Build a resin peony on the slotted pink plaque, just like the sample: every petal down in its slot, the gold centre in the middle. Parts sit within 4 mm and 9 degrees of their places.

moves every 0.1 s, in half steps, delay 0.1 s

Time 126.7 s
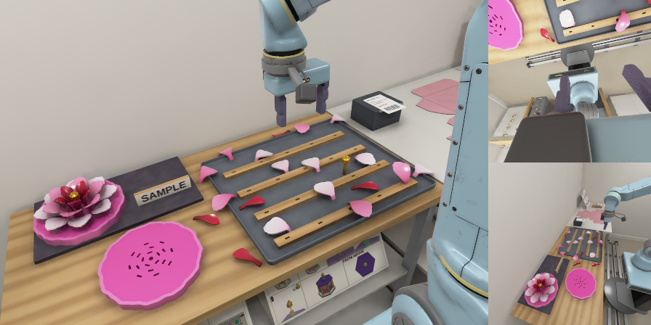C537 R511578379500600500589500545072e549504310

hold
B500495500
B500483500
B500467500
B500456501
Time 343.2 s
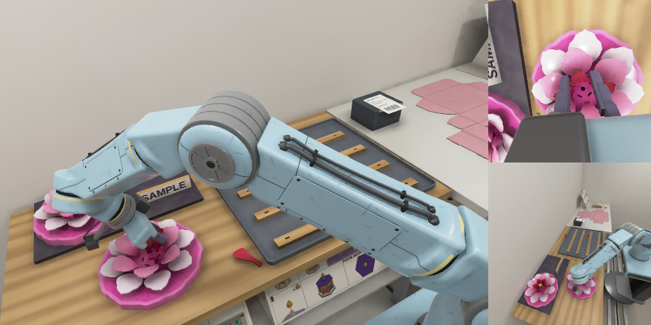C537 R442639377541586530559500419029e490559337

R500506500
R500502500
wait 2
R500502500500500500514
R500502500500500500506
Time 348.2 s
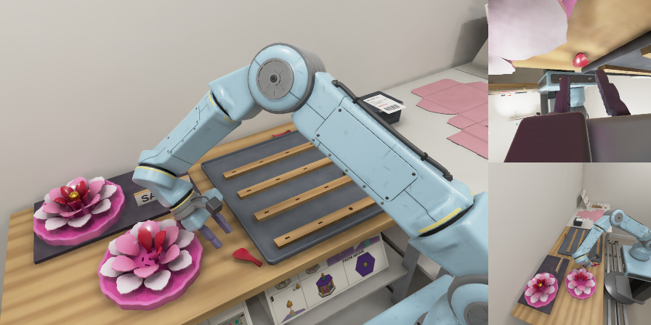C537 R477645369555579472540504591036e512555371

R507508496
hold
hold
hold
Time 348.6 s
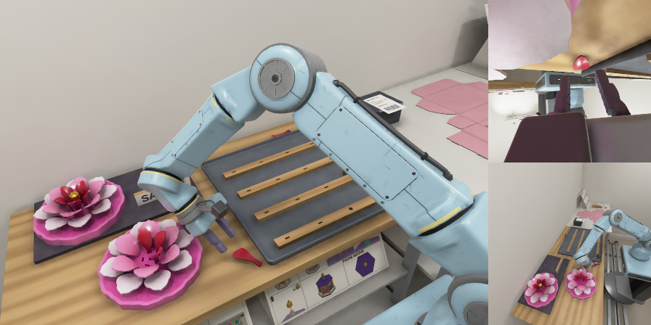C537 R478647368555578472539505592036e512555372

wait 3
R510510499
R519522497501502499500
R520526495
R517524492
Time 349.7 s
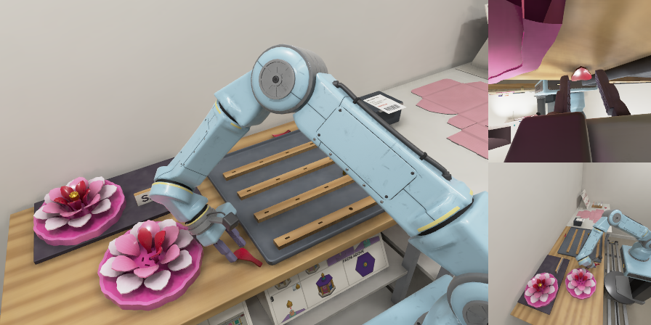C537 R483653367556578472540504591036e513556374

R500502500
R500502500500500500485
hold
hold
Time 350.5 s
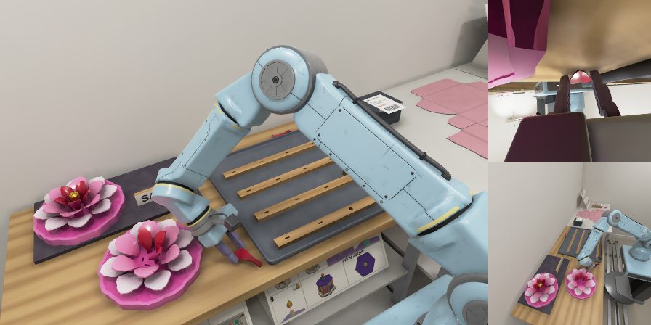C537 R484653367556578472540504591029e513556374

R500454500e517474495
R500446500
R500462500
hold
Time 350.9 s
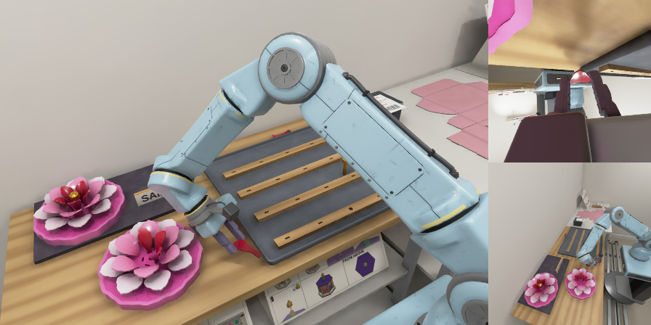C537 R484645367555578472540504591029e516551373

hold
hold
R497486500500498503500
R492472500498498507500
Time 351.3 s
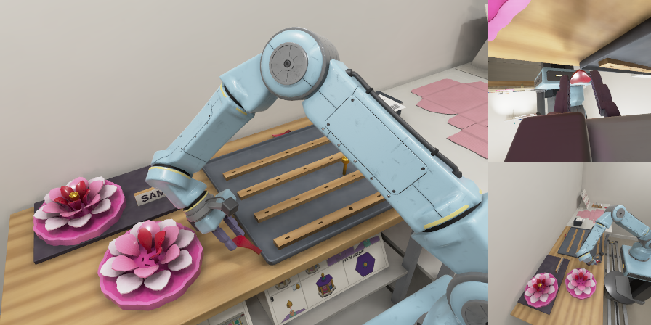C537 R484643367556578472540504591029e516550372

R486466499499496517500
R480470499500492524500
R472470499502490528500
R463470498501490531500
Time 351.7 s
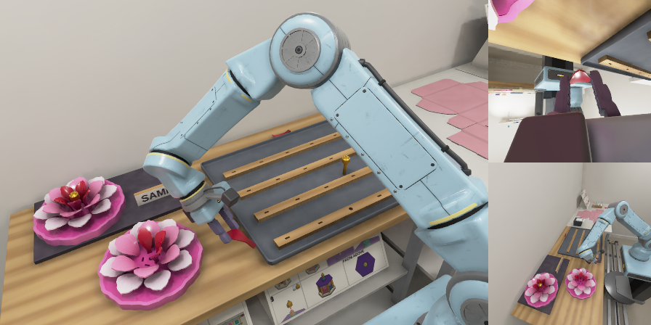C537 R481637367547584474536509593029e521544371

R456468499501490534500
R449464498503490536500
R442464496504490534500
R438466497504488534500
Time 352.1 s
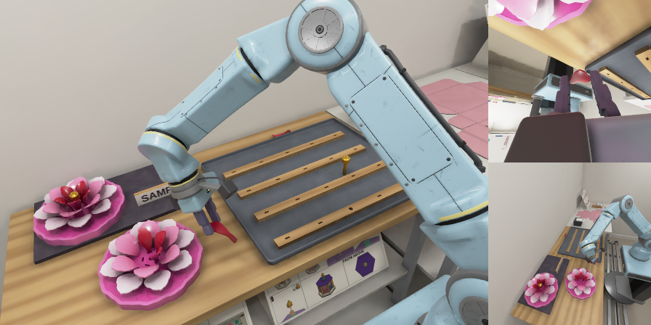C537 R472630366527594478525515596029e526538369

R435470497506488533500
R432472497507488534500
R429476494507488534500
R431484495507488534500e498504504
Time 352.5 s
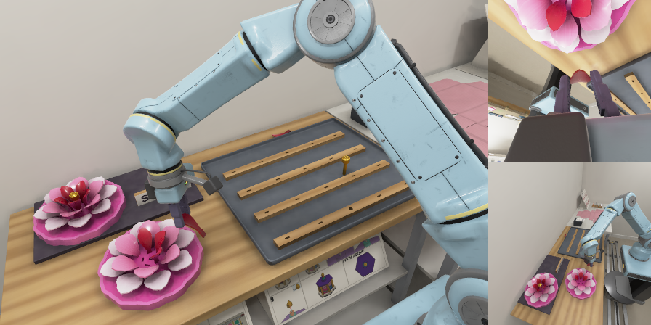C537 R457623366504599484512516598029e527536367

R434494495508488533500e495508507
R438502497510488532500
R443512497511488533500
R448522496511488533500
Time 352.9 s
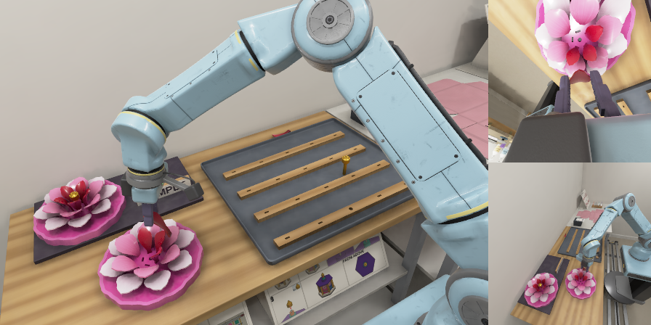C537 R443621365482598489499511599029e526537367

R455530498511490533500
R463536498511490530500
R475538499511490527500
R482538501510492523500
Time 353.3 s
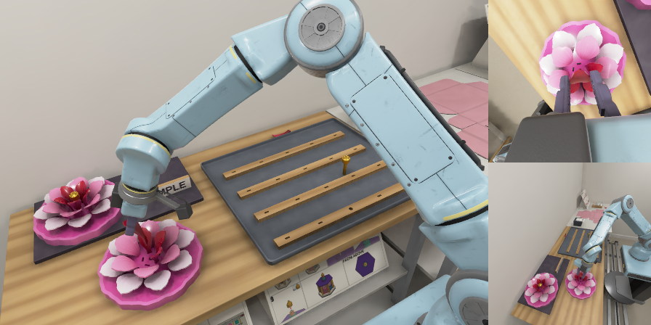C537 R433626364460591495489501599029e524539368

R489538499508496515500
R494536500504498507500
R497528500
R500516500
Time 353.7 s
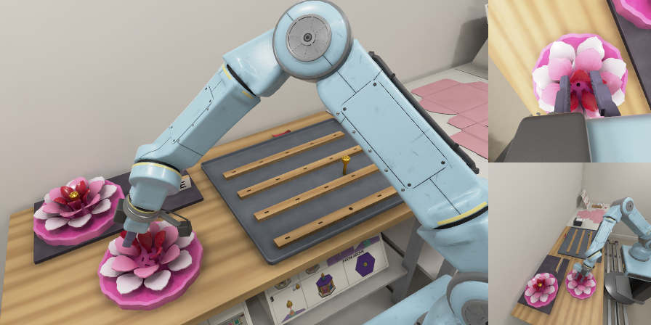C537 R429635364449586498485493599029e519541366

R500506500
R500502500
hold
hold
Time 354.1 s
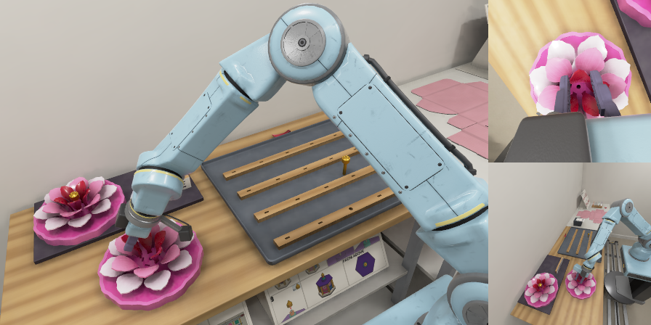C537 R429637364449586498485493599029e519542366

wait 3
R501504499
R501508499
R501510499501502499500
R500510500
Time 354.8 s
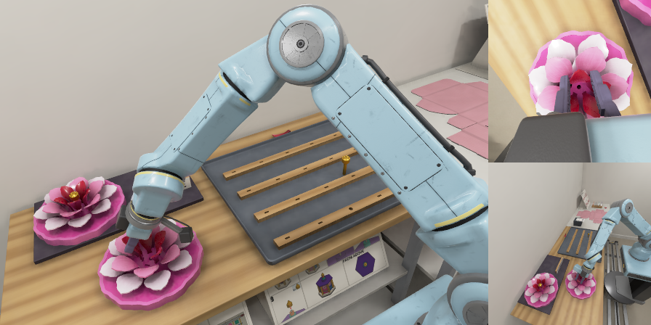C537 R430638364449586498486493599029e518542366

R499510499
R500512500
R500514500
R500512500
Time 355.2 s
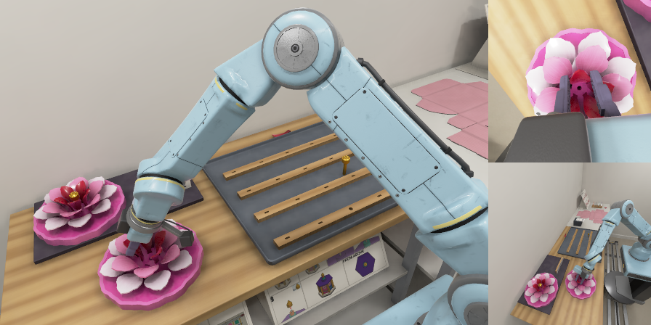C537 R430641364449586499486493599029e516543364

R500508500
hold
hold
hold
R500500500500500500515
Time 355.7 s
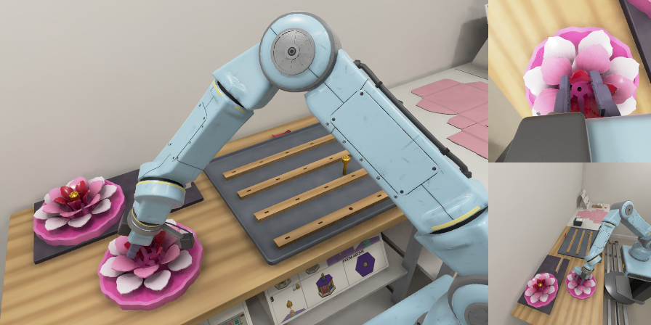C537 R430642364449586499486493599029e516543364

R500500500500500500506
hold
hold
hold
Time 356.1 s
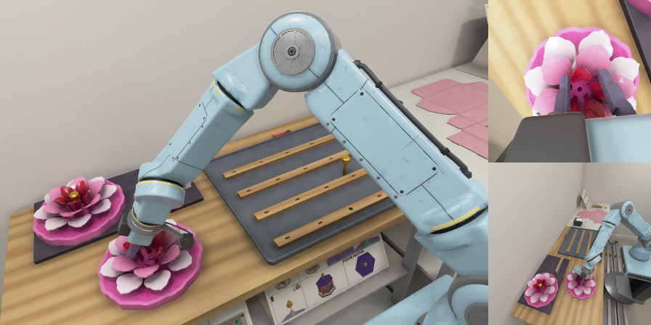C537 R430642364449586499486493599035e516543364

hold
R501498499
R503492497
R506482497
R509468498
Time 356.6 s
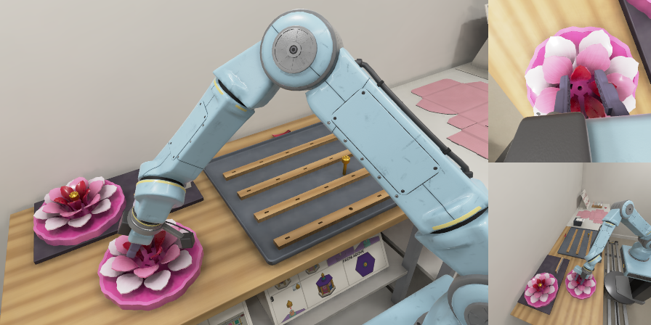C537 R430640364449586499486493599035e516542364

R511456501
R511448501
R508452500
R504464499
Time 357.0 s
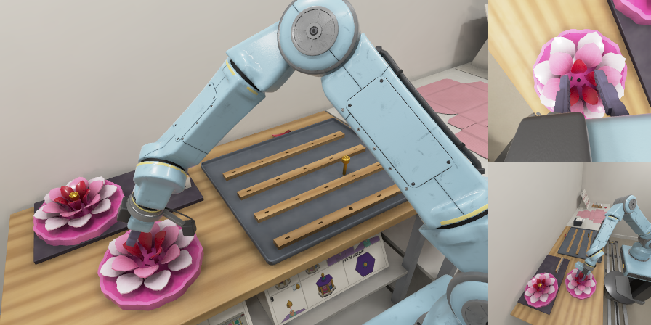C537 R432630363449586499486493599035e523537364

R501478501
R500490500
hold
hold
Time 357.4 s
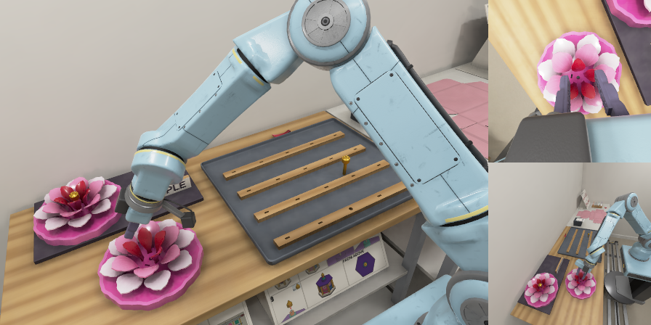C537 R433627363449586499486493599035e525535364

hold
B500492500
B500477500
B500461500
B500452500
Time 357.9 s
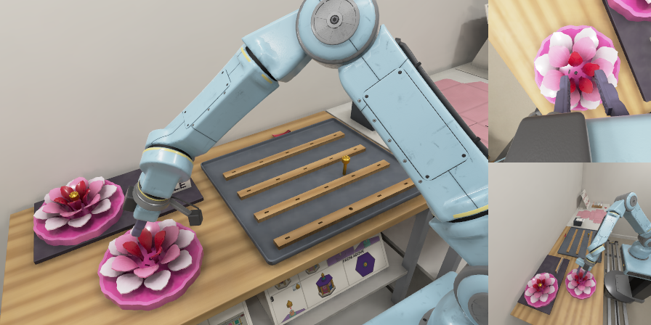C537 R438627366449586499486493599035e528535366

B500450501
B500455501
B500466500
B500481500
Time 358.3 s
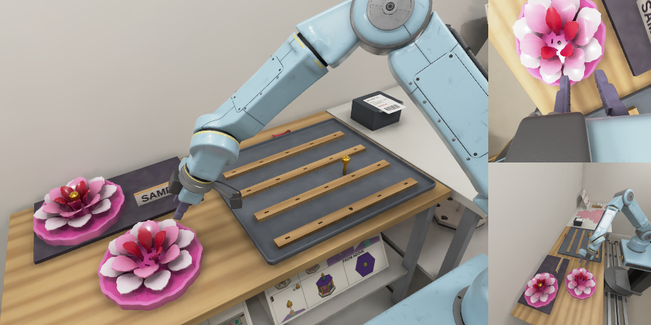C537 R457626376449586499486493599035e547535376

hold
hold
hold
hold
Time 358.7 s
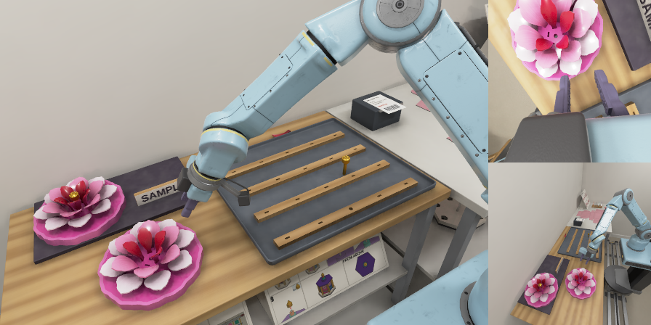C537 R459627377449586499486493599035e551535378

hold
hold
R508488506501500499483
R518476516503498497500
R529474538505496493500
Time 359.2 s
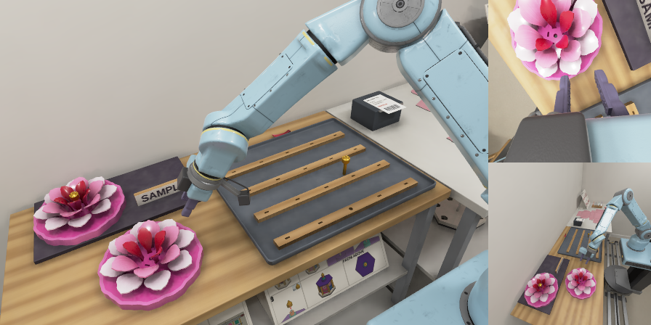C537 R460625378450587500486492599031e553534378

R541482560508494490500
R549490577509492489500
R553496585508492490500
R554504592506494492500
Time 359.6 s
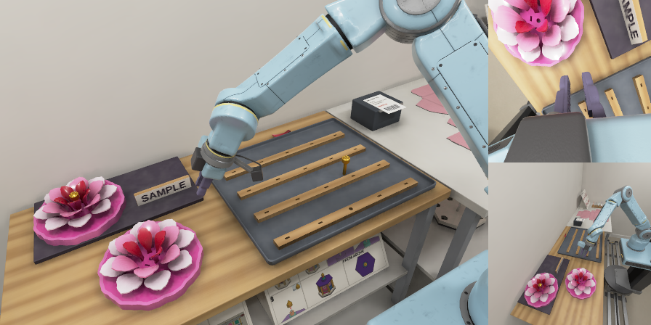C537 R468621389455589502481488597018e560534383

R554508592506496492500
R554510589506496492500
R552512590505494493500
R552512593505496493500
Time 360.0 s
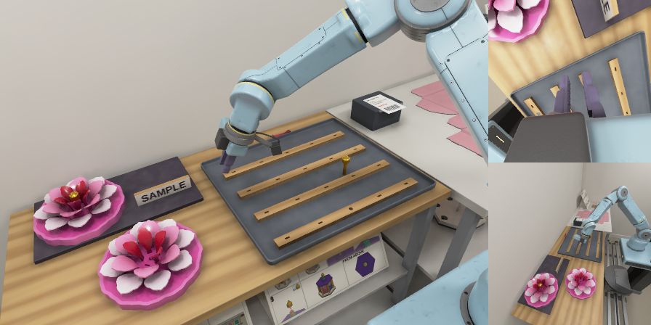C537 R480623409461592504476485596018e570536392

R554516595505496493500
R554514592505496493500
R554516592505496493500e535532538
R551516592505496493500
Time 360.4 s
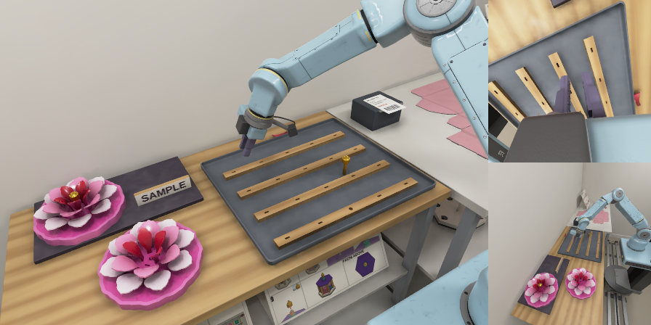C537 R492626429465594506472484595018e577542400

R551518592504496496500
R550518590506496495500
R551518592505496493500
R551518592505496493500
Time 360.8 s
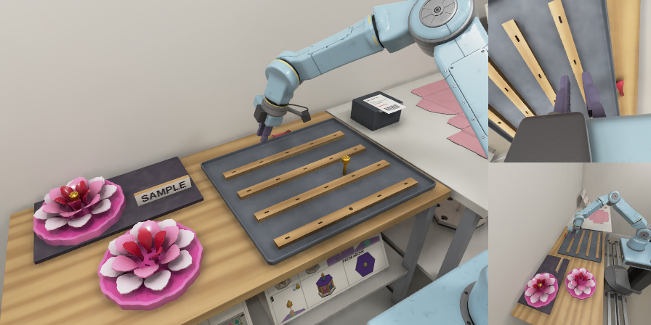C537 R503629449469595508468482593018e584549408

R551520592505496493500
R551522592505494493500
R550524590506494492500
R550526590506494489500
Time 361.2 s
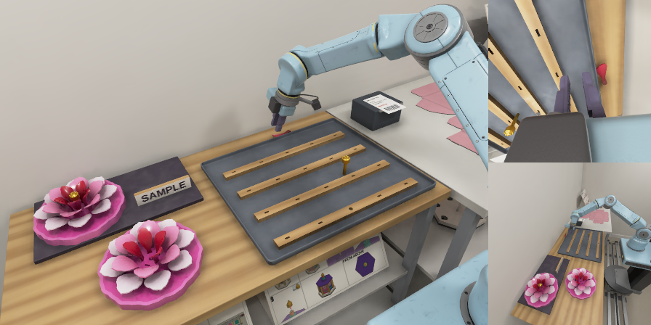C537 R516634472475596510463481591018e586562415

R544526584505494490500
R540528577506494489500
R535528565508494490500
R520528546505496493500
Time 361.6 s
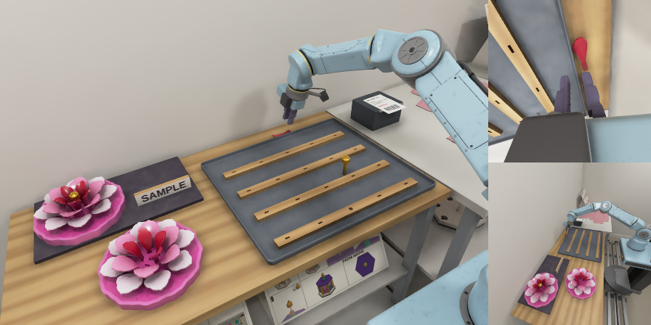C537 R525640488481597512458481589018e583571419

R510528532502498496500
R502522517
R500514506
hold
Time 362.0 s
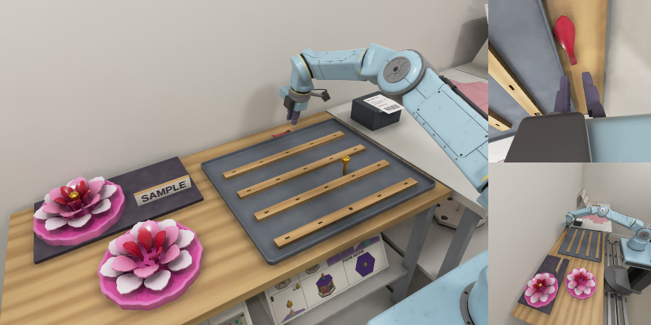C537 R528645495484598514455481587018e579580421

hold
hold
hold
R499500501
R499504501501500499500
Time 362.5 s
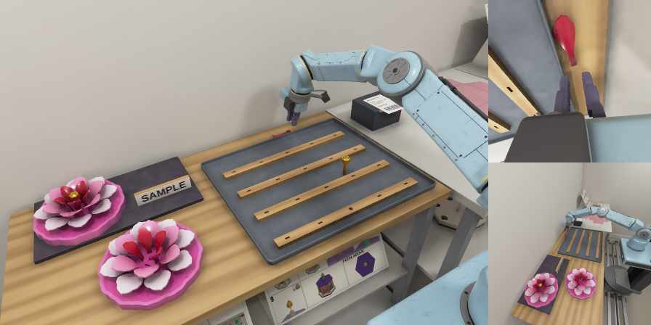C537 R528646495484598514455480587018e579581421

R499510501503500494500
R497514503503500492500
R494518503502498490500
R494522503502498493500
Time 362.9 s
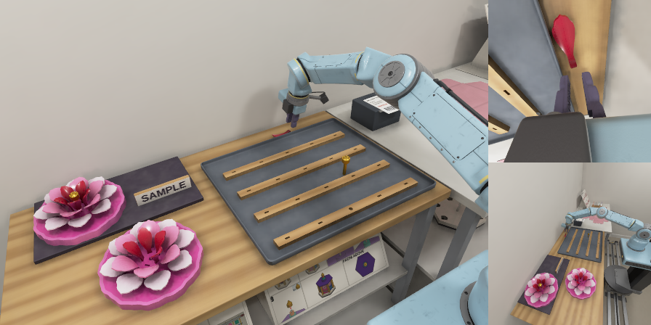C537 R527648496488598516454481587018e577582421

R496528504
R498526507
R498522504
R499514501
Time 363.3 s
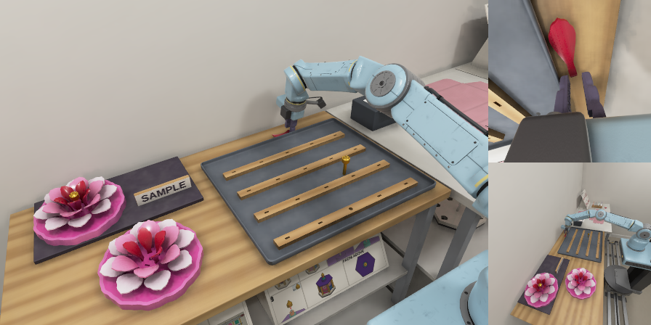C537 R526654497490598516453481587018e574587421

R500506503
hold
hold
R500500500500500500490
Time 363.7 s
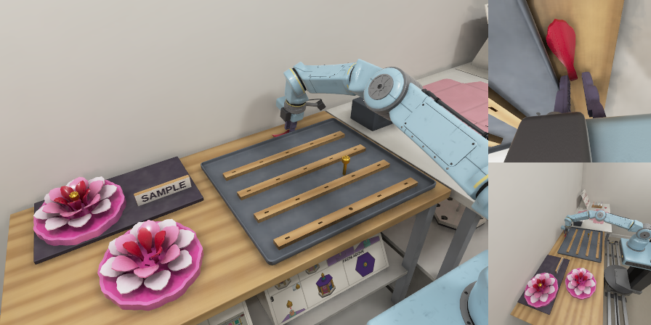C537 R526655497490598516453481587018e573589421

hold
hold
hold
R500498500
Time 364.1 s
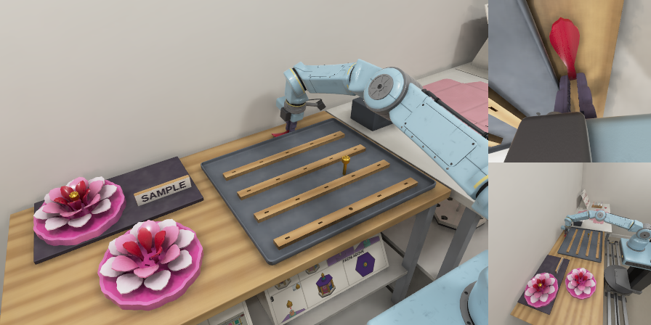C537 R526655497490598516453481587010e573589421

R500488500500500500497
R500474500
R499454499
R499444499500500500497
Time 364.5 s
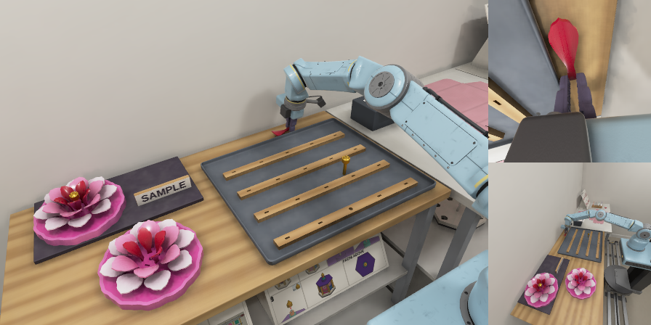C537 R526651497490598516453481587010e573587421

R500462500
hold
hold
hold
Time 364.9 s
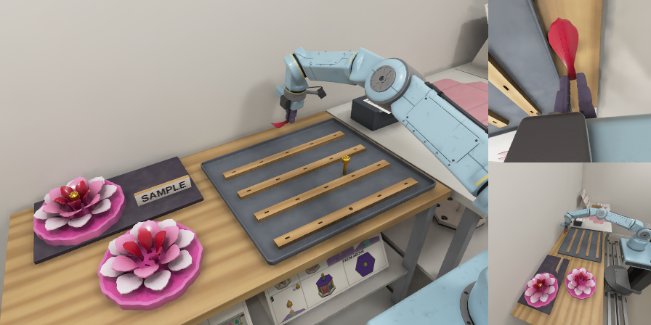C537 R526645497490598516453481587010e573583420

R497486497501498499500
R494474497503494500500
R490472492508486500500e520470498
R488478492513478502500
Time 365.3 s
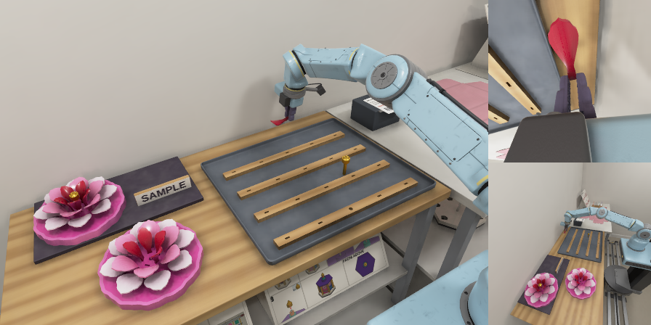C537 R525641496490598518451480585010e573581419

R485482489515472502500
R479484486517470501500
R477486483518470499500
R473486479518470499500
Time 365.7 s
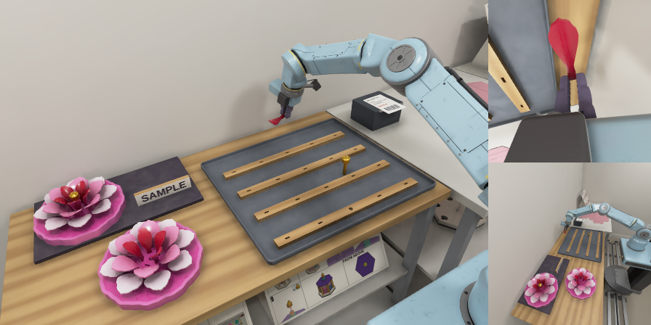C537 R521637494485595527434470569010e579573418

R470490476518472499500
R466492474519472497500
R463490471520470495500
R462492470520470495500
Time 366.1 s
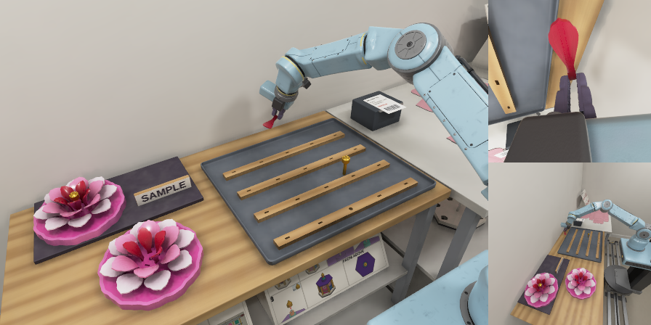C537 R513635488479590537419463545010e580564415

R460494468520472495500
R458494465522472494500
R456494464522472494500
R456496464522474494500
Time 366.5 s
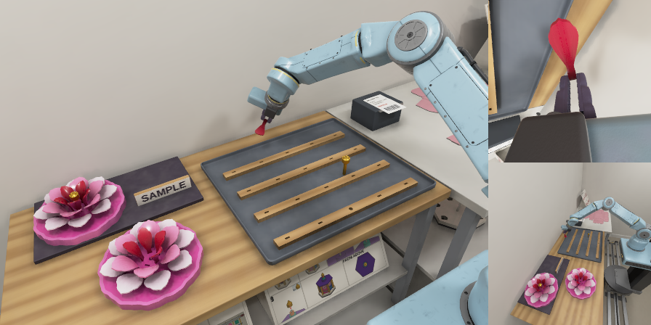C537 R506633481475586545411461523010e578559412

R458500465523474493500e471478477
R458498465524474491500e468480477
R458500465523474490500
R459500467523476490500
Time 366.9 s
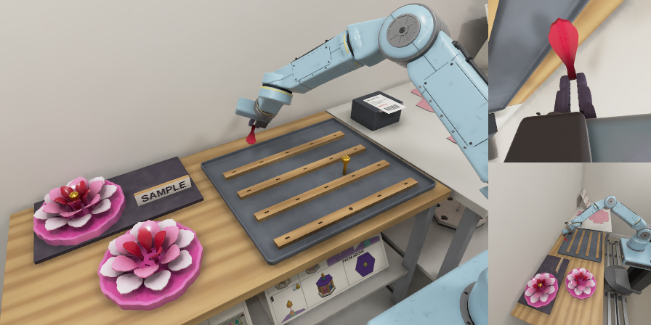C537 R496633474470578554406465498010e572554407

R460504468523476490500
R463504471525476488500
R469506474526478487500
R471506477525480488500
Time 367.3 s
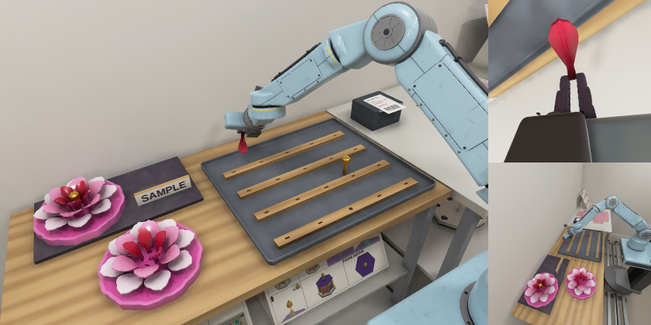C537 R488634467466571562406476475010e563551401

R474508480525480488500
R478510482523480487500
R481510485523482487500
R484512488520486490500
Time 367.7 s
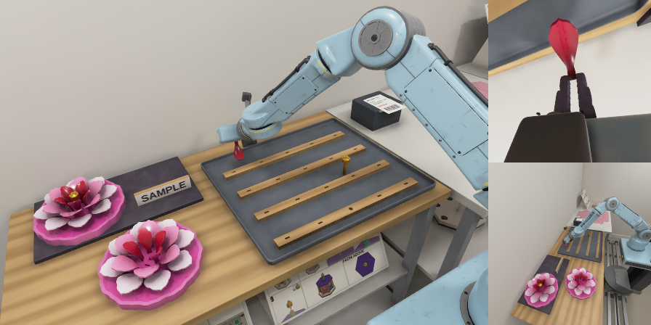C537 R483635463462562568410491458010e557551398

R488520492515490492500
R492524494509494495500
R495522494504496499500
R500512494
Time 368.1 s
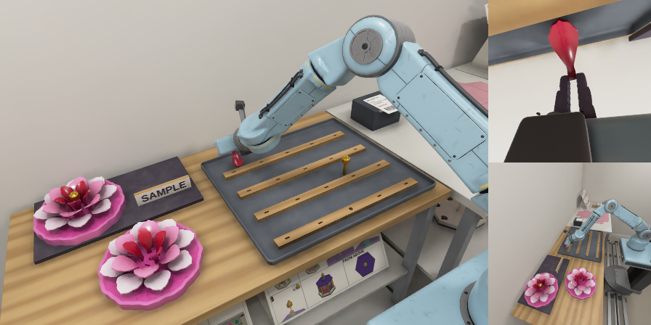C537 R480640461460557572413500452010e553555398

R509496486500500500500
R515482472
R517482465
R517486465
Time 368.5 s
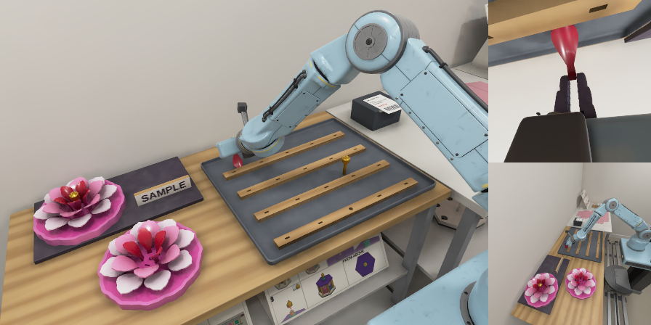C537 R482638457460557572413500451011e554552397

R517492465
R517494465
R519502464
R517506465
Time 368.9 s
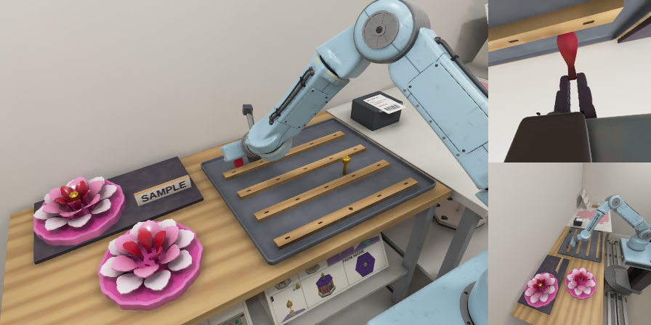C537 R486637448460557572413500451011e557546394

R517512468499500499500e506496500
R514516471
R512520475
R511522479500500500521
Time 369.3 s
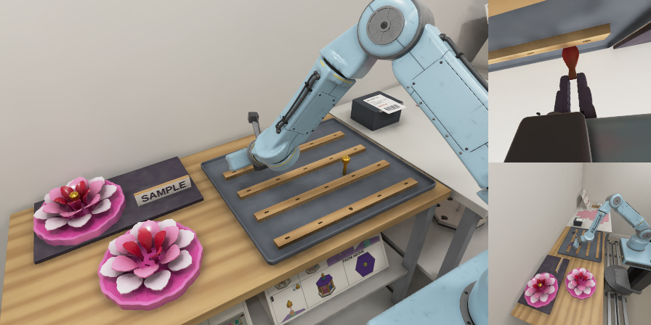C537 R489639443460558571413500451011e558545394

R508516488
hold
hold
R501498499
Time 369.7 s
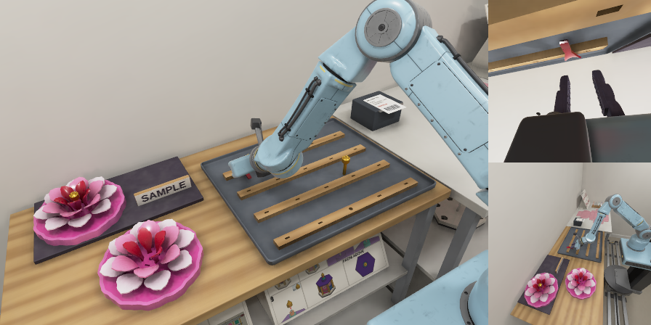C537 R490642440460557571413500451032e557546394

R506488495
R510476488
R515466484
R518462484
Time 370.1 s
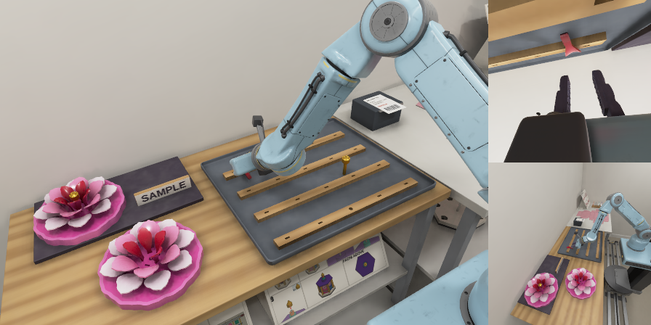C537 R492638439460557571413500451032e558544393

R516464485
R513472488
R506482492
R503490494
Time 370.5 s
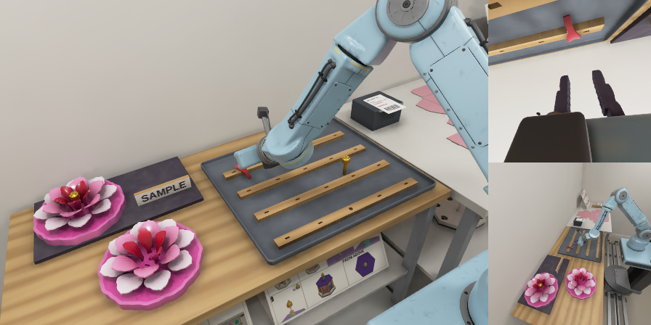C537 R495631436460557571413500451032e562537388

hold
hold
R500500500
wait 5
R502490496497502503504
R503482494494506505500
